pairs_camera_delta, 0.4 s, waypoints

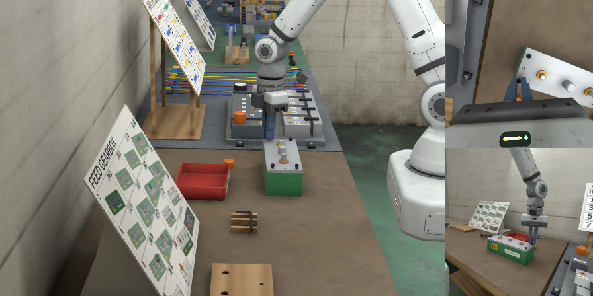R 119 -36 1920, -1 95 32, 41 30 -86, 8. Base. Camera 672, 1 -95 -33

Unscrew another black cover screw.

position x=+0 y=+0 z=+1 rotation rx=+0.6 ry=-52.4 rz=-18.0 grip=-8 | base forward=+0 left=+0 turn_left=+0.0
